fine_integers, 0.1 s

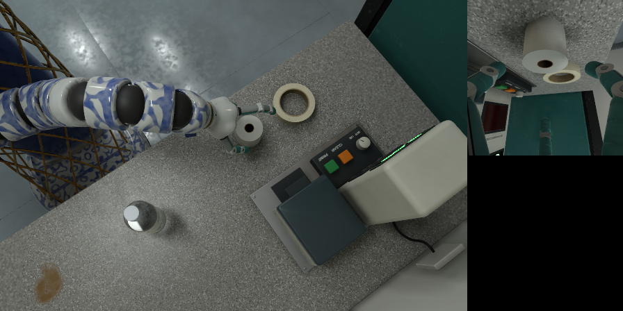R 498 544 105, 22 61 -77, -68 65 32, 115, tips 0 -65 147, 57 33 147, -57 33 147. Camera 715 348 939, -20 14 -97, 57 82 0
49819,54435,10499,-8918,24441,7285,11532,0,-6544,14669,5694,3288,14678,-5690,3304,14671

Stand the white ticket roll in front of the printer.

49903,54429,14603,-9024,24752,6971,11576,0,-6566,14664,5668,3347,14673,-5658,3303,14652
